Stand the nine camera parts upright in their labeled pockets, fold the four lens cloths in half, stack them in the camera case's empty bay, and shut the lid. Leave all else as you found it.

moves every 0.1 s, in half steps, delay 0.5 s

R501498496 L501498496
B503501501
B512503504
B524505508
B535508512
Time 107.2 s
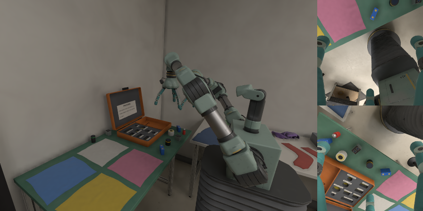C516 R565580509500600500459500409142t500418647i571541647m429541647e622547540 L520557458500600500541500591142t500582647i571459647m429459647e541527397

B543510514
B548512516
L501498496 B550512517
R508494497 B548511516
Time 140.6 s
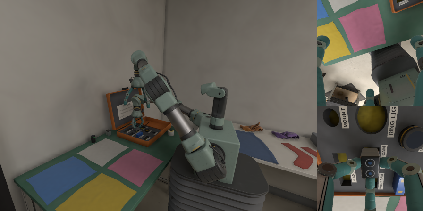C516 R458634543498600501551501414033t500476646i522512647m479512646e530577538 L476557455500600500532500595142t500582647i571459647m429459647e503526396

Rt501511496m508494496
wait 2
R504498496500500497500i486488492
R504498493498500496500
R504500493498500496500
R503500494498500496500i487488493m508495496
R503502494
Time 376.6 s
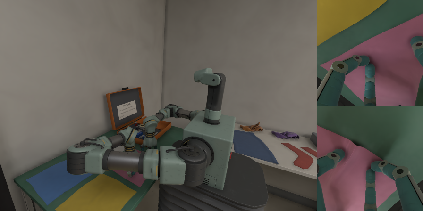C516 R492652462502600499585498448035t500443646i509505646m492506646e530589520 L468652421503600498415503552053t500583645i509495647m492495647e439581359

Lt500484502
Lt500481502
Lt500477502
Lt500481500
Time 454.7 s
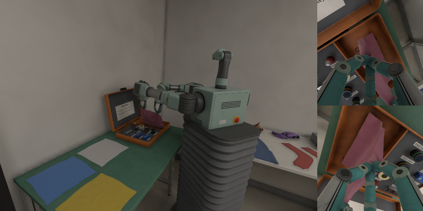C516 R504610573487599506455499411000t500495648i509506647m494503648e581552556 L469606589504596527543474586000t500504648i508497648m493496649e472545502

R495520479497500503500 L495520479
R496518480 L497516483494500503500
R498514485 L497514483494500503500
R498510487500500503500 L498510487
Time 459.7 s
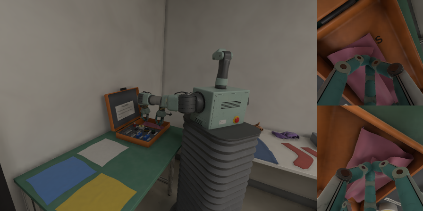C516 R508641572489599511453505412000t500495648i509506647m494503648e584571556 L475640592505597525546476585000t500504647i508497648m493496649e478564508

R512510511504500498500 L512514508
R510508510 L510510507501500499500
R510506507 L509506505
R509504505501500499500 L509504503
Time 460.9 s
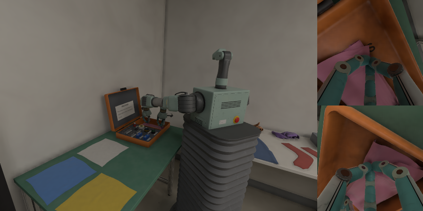C516 R512647578491598516453510413000t500495648i509506647m494503648e586574557 L478647597507596527546473584000t500504647i508497648m493496649e485570513

hold
L503494494
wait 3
R503490497 L504490493
R501486496 L503486491
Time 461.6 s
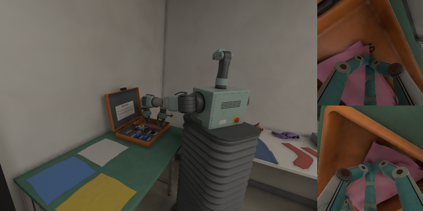C516 R512647578491598516453510413000t500495648i509506647m494503648e586574557 L478647597507596527546473584000t500504647i508497648m493496649e485571513

R500480494 L500478489
R498476493499500501500 L498474487500498500500
R497472492497500503500 L498466487
R497468492497498503500 L497462489499498501500
R498462490497498503500 L495456487
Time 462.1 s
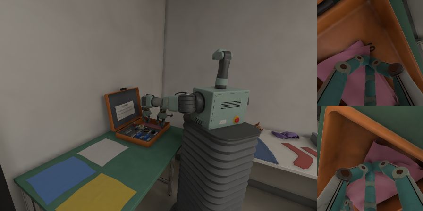C516 R512646578491598516453510413000t500495648i509506647m494503648e586574557 L478646597507596527546473584000t500504647i508497648m493496649e485570513

R497458489496498502500e496488499 L495454485
R495454487496500502500 L492448482499500501500
R494452489494500503500 L492446482496498502500
R495448490494502503500 L494440486497496500500
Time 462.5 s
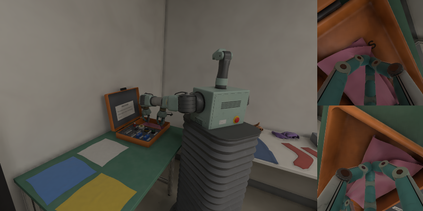C516 R511643577491598515452509412000t500495648i509506647m494503648e586572557 L477642595507596527545473585000t500504647i508497648m493496649e482568511

R498446496494504503500 L495438490500494500500
R500444500496508502500 L500438494501494499500
R502442504496512502500 L503440500501492499500
R504442507497516503500 L504438504503490497500
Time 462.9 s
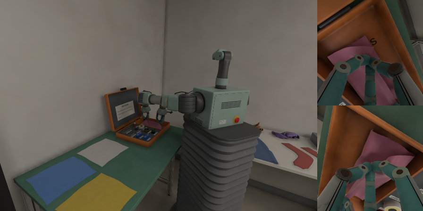C516 R510636575489599513453506412000t500495648i509506647m494503648e586569558 L475635593506596526545474585000t500504647i508497648m493496649e479563509

R506442511497518503500 L506438508503488497500
R509442514497520503500 L507438510504486496500
R508444515497520500500 L509440511504486496500
R509444517497520500500 L508440512504486496500
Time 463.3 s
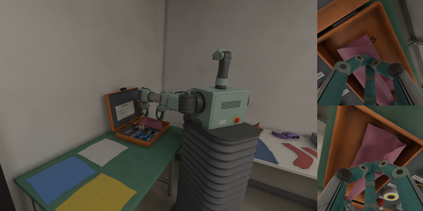C516 R509628575488599510451503413000t500495648i509506647m494503648e586564559 L474625592505596526542474587000t500504647i508497648m493496649e476557507

R508444515497520500500 L509442514504486496500
R508442515497520503500 L509440514506486497500
R508444515497522503500 L510442512506486497500
R510444515496522502500 L510440512507486496500
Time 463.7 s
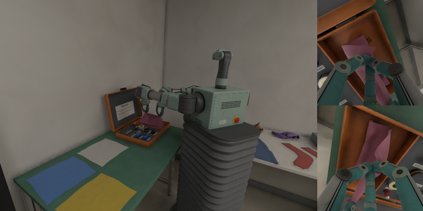C516 R509618577488599510442501419000t500495648i509506647m494503648e586559560 L475615594505596528536472589000t500504647i508497648m493496649e476552506

R510444515497524500500 L510440512505486494500
R510442515497524500500 L509440514505486494500
R510442515499526501500 L509440514505486494500
R509444517497530503500 L510444512507484493500
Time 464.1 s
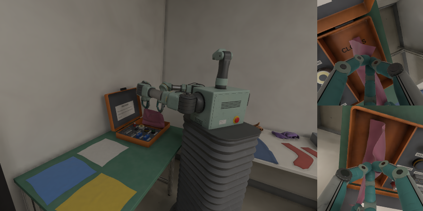C516 R510609580488599510432499426000t500495648i509506647m494504648e586553560 L475606597505595531527468591000t500504647i508497648m493496649e477547507

R510448515497532503500 L510446512507482493500
R509454514497532503500 L512454511505484491500
R510458512499530501500 L512458511504486493500
R510464510500526503500 L510464510504488493500
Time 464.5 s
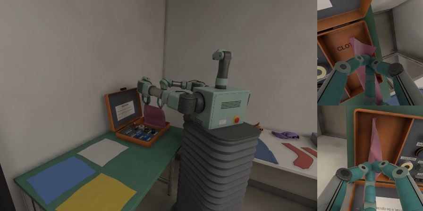C516 R511600583489599509423498436000t500495648i509506647m494504648e586547559 L477596600506594535519465592000t500504647i508497648m493496649e478542508

R510470507499522501500 L510468507504488496500
R509474505500518503500 L507474504504490496500
R507478504499516501500 L507478501503492497500
R507484501499512501500 L507484501
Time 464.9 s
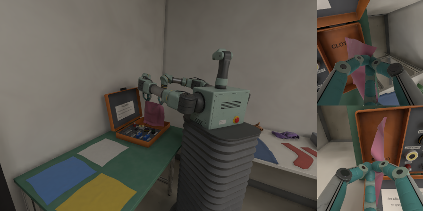C516 R512592586490599510413496452000t500495648i509506647m494504648e585542558 L478588602506592539508461592000t500504647i508497648m493496649e479539508

R506488500 L506488500501496499500
R506492500500504500500
L504494498
hold
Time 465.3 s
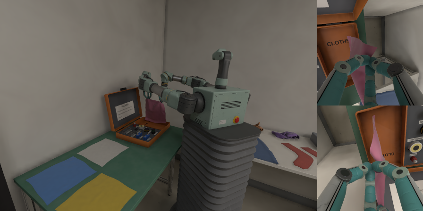C516 R512587588490599511407494463000t500495648i509506647m494504648e584539557 L479583604507591541501459591000t500504647i508497648m493496649e480536509

hold
hold
hold
hold
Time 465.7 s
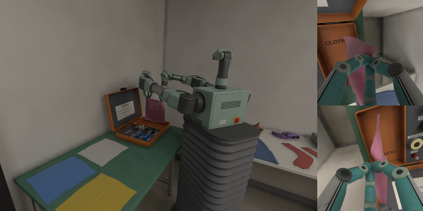C516 R512585589490599510406494467000t500495648i509506647m494504648e584537556 L479582605507591542499458591000t500504647i508497648m493496649e481536509

R507498496 L506498497
hold
R507500496
hold
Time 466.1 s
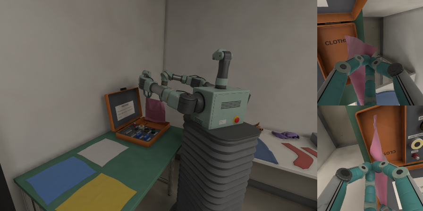C516 R512585589490599511406494468000t500495648i509506647m494504648e584537556 L479581605507591542499458591000t500504647i508497648m493496649e481536509

hold
hold
hold
hold
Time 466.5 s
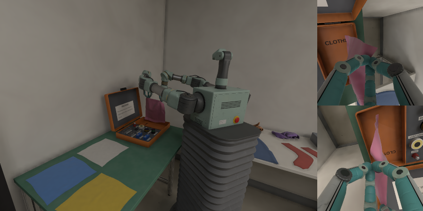C516 R513585589490599511406494468000t500495648i509506647m494504648e584537556 L479582605507591542499458591000t500504647i508497648m493496649e481536509

hold
hold
hold
hold
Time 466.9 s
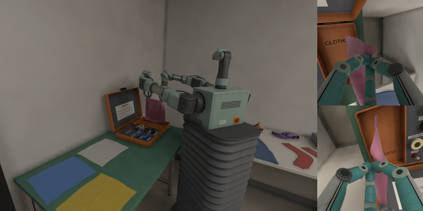C516 R513586589490599511406494468000t500495648i509506647m494504648e584537557 L479582605507591542499458591000t500504647i508497648m493496649e481536509

hold
hold
R505496494 L503498494
R504498493 L501498493
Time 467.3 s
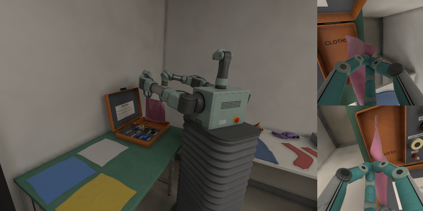C516 R513586589490599511406494468000t500495648i509506647m494504648e584537557 L479582605507591542499458591000t500504647i508497648m493496649e481536509

R501498490 L498498490499500501500
R498498487499500501500 L498498487
R497498483 L495498485496500502500
R495498482 L495498482
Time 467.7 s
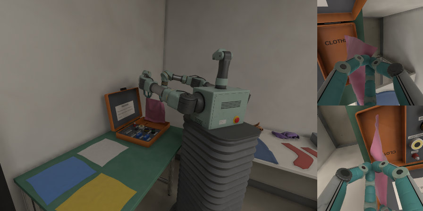C516 R513586589490599511406494468000t500495648i509506647m494504648e584537557 L479582605507591542499458591000t500504647i508497648m493496649e481536509

R495500479499500501500 L492498479496500502500
R492500476497500503500 L492500476496500502500
R491500472 L489500473494500503500
R489500471496500502500 L488500469494500503500
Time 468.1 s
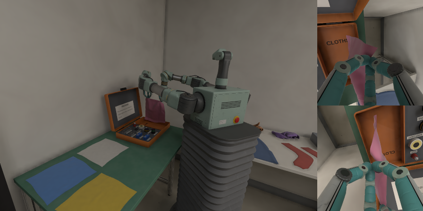C516 R512586587490599510406494468000t500495648i509506647m494504648e584537556 L478582603506591541499459591000t500504647i508497648m493496649e480536509

R488500469 L486500468493500504500
R488500469496500502500 L485500469
R486500468 L486500471494500503500
R488502469497500503500 L486502471494500503500
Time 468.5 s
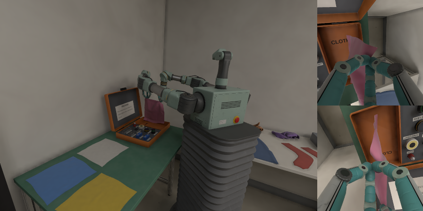C516 R510586584489599509406493468000t500495648i509506647m494504648e583538556 L476582600506592539499461592000t500504647i508497648m493496649e479535507

R489504468497500503500 L489504471492500503500
R490506469 L488506469492500503500
R489508471496500502500 L486508471493500502500
R489508471 L488510472493500502500
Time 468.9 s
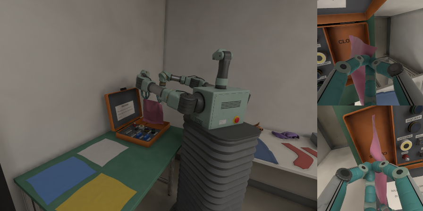C516 R507586580488599507406491468000t500495648i509507647m494504648e581538554 L473583596504593536500464593000t500504647i508497648m493496649e476534504

R491510472 L489510473
R493508475499500501500 L491510475494502503500
R494508478 L492508479496500502500
R495506482497500503500 L495506482496500502500
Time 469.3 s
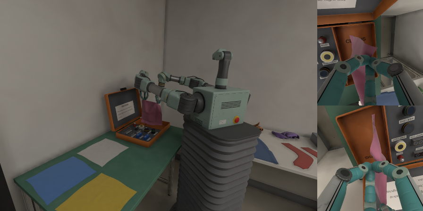C516 R504587575487599506406490468000t500495648i509507647m494504648e580539553 L470584591502595532500468595000t500504647i508497648m493496649e474534502

R497504486 L497504486496500502500
R500504489 L498502487
R501502490 L500500492
L501500493
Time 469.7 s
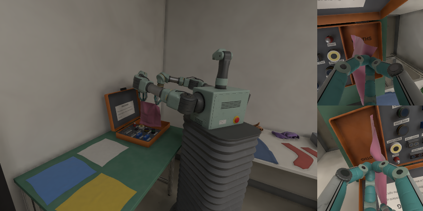C516 R502589571487599504406489468000t500495648i509507647m494504648e578540552 L468586587502596529501471596000t500504647i508497648m493496649e472534499

hold
hold
hold
hold
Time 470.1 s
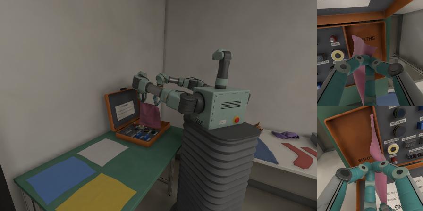C516 R500591569486599503406488468000t500495648i509507647m494504648e577541551 L466587585501596527501473596000t500504647i508497648m493496649e471534498

hold
hold
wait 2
R506502497 L504500498
R506508500 L504506498
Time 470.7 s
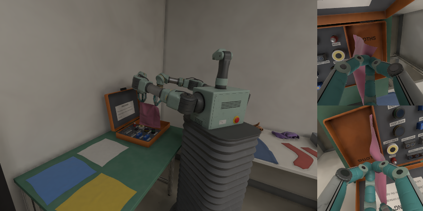C516 R500591568486599503406488468000t500495648i509507647m494504648e577542551 L466588584501596527501473596000t500504647i508497648m493496649e471534498

R506514500 L506512500
R507518501 L506518503
R510520504 L507520507
R512522508 L510522510
R513522515501500499500 L512522514501500499500
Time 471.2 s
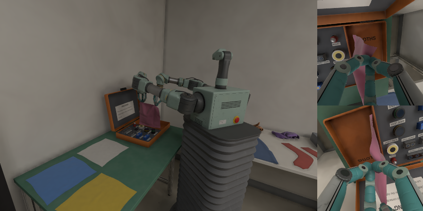C516 R500591568486599503406488468000t500495648i509507647m494504648e577542551 L466588584501596527501473596000t500504647i508497648m493496649e471534498

R516522518504500498500 L515522516504500498500
R518522522 L516522521
R518524522504500498500 L518522522504500498500
R518524522504500498500 L518524522504500498500
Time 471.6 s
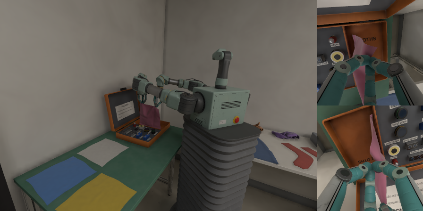C516 R500594569486599503406488468000t500495648i509507647m494504648e578544552 L467591585501596527501473596000t500504647i508497648m493496649e471536498

R516524521 L515524522506500497500
R518524519504500498500 L516524521506500497500
R518524519 L516524521506500497500
R516526521 L515524519
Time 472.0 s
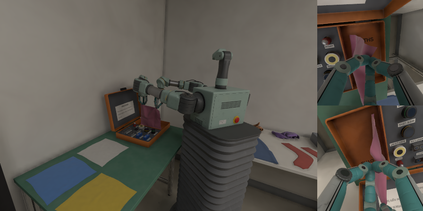C516 R502599572487599505406489468000t500495648i509507647m494504648e579546554 L469596588502596528501472596000t500504647i508497648m493496649e472539500

R516526521501500499500 L515524519506500500500
R516526521 L515526519506500500500
R518524519503500500500 L516524521506500500500
R516524521 L515526519504500498500
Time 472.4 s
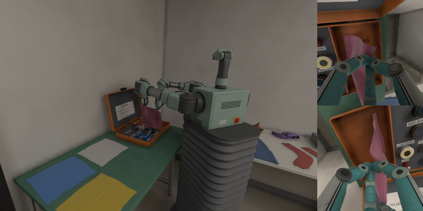C516 R504603576488599507406491468000t500495648i509507647m494504648e580549555 L471600593504595531501469595000t500504647i508497648m493496649e474542503

R516526521503500500500 L515524519506500497500
R516526518503500500500 L515526519
R516526518504500498500 L515526516504500498500
R516526518 L515526516506500500500
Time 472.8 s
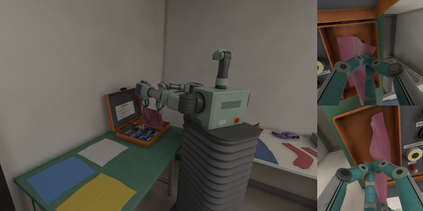C516 R506608580489599508406492468000t500495648i509507647m494504648e581552556 L473605597504594533500467594000t500504647i508497648m493496649e475546506

R516528518503500500500 L513526515506500500500
R516528518503500500500 L515526516507500498500
R516526518504500501500 L516524518
R513524515 L513524515506498500500
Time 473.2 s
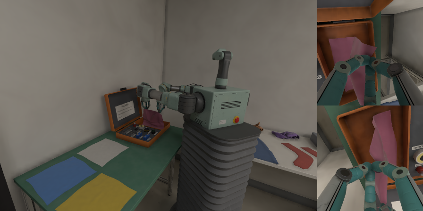C516 R508612584489599509406492468000t500495648i509507647m494504648e583554557 L474609600506593535500465594000t500504647i508497648m493496649e477550508

R513522512 L512522514
R512518511 L512518511506500500500
R513514509503500500500 L512516508
R510512507 L509510505
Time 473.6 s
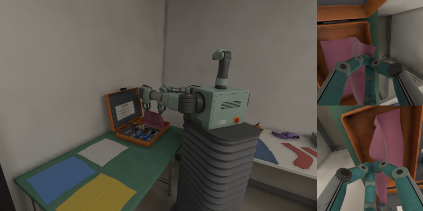C516 R510618588489599511406493467000t500495648i509507647m494504648e584557558 L477615604507592538500461592000t500504647i508497648m493496649e479554510

R510508504 L509506503
R507504501 L506502500
hold
hold
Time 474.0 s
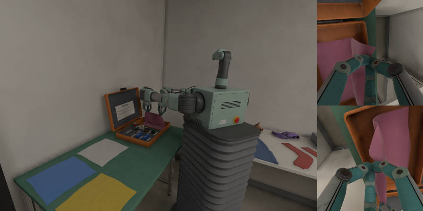C516 R512622590489599512406493467000t500495648i509507647m494504648e585560559 L478619607507591541499459591000t500504647i508497648m493496649e482557512

hold
hold
hold
R506496500 L506496497503498500500
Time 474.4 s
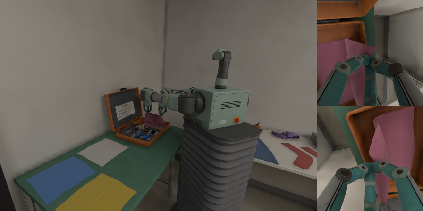C516 R513624592489599513406494467000t500495648i509507647m494504648e586561559 L479621608507591541499459591000t500504647i508497648m493496649e483559513

R507494501 L506494500
R510492504 L507494501503498500500
R510490507 L507492501503498500500
R512490508 L509490503504498498500
R512490508500498500500 L509490503506498500500
R513488509 L510490504507498498500
R515488511 L510492504507498498500
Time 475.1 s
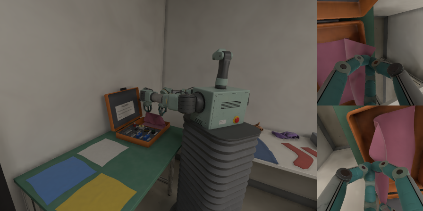C516 R513624592489599513406494467000t500495648i509507647m494504648e586561559 L479621608507590542498458591000t500504647i508497648m493496649e482559513

R513494512 L509496505507498498500
R512502511500498500500 L509500505507498498500
R510510507 L510506504
R509514503 L507510501
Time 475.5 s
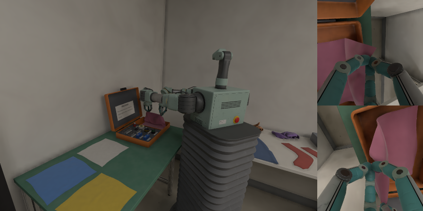C516 R514623594489599513406494467000t500495648i509507647m494504648e586561560 L480620609507589545497456590000t500504647i508497648m493496649e482559512

R508516500 L506512500
R508514500 L506512500
R507512498 L507510498503500500500
R506508500 L506508497
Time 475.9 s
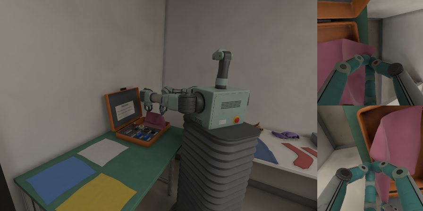C516 R515623596489599513406494466000t500495648i509507647m494504648e587560560 L481620611507587548495452588000t500504647i508497648m493496649e481560512

R504506498 L503506497
R504504496 L503502497
R504502496 L504500498
hold
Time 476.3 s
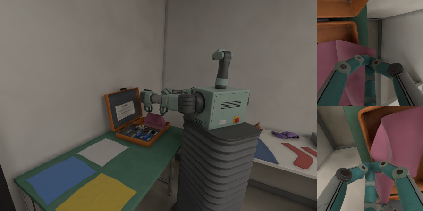C516 R516626597489599513406494466000t500495648i509507647m494504648e587562560 L481622612508587549495451587000t500504647i508497648m493496649e482561512

hold
hold
hold
hold
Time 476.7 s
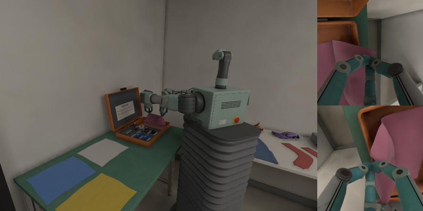C516 R516627597489599513406494466000t500495648i509507647m494504648e587563560 L481624612508586550495451587000t500504647i508497648m493496649e482563512

R506494497 L504494496
R506490497 L504490496
R507484498 L504486496
R507482498 L504482498
R507480498 L504480498
R507478498 L506478500501500499500
R507474498 L507476498
R507474501 L506474500
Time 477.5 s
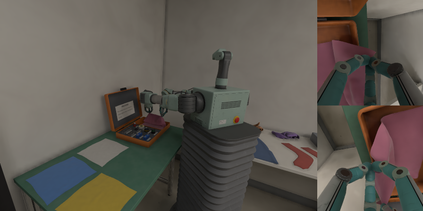C516 R516627597489599513406494466000t500495648i509507647m494504648e587563560 L481624612508586550495451587000t500504647i508497648m493496649e482563512

R510480504501500501500 L509478503503500500500
R513486509 L510484507504500498500
R513498512504500501500 L512496511507500498500
R513506512 L513504512
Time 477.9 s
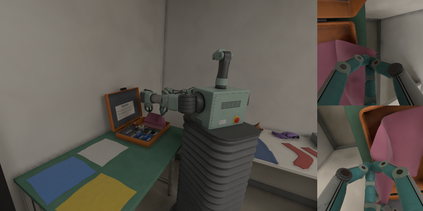C516 R516624597489599513406494466000t500495648i509507647m494504648e587561560 L481621612508586550495450587000t500504647i508497648m493496649e482561512

R512512511 L512510511504500498500
R513512509503500500500 L512508511504500498500
R512510508 L510508507504500498500
R510508507503500500500 L510506507
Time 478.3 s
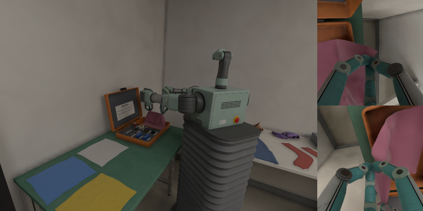C516 R517621598489599513406494466000t500495648i509507647m494504648e588560561 L482618613508586551495449586000t500504647i508497648m493496649e482560512

R510504504503500500500 L507504504503500500500
R509502503 L507502501
L507500498
hold
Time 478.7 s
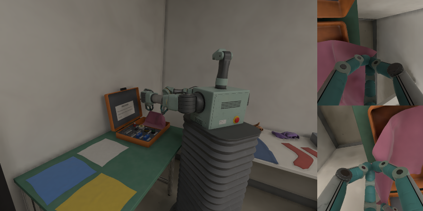C516 R518623601489598515406495465000t500495648i509507647m494504648e589561562 L483619616510584553494447585000t500504647i508497648m493496649e484562513

R506498497 L506496497
hold
hold
hold
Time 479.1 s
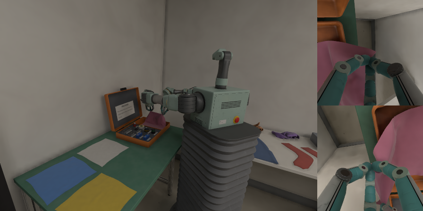C516 R519625603489598516406495465000t500495648i509507647m494504648e590562562 L484621617510583555494446584000t500504647i508497648m493496649e485563514

hold
hold
hold
L504494496
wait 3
R504498496 L504498496
R506502497 L504500496
R506504497 L504504496
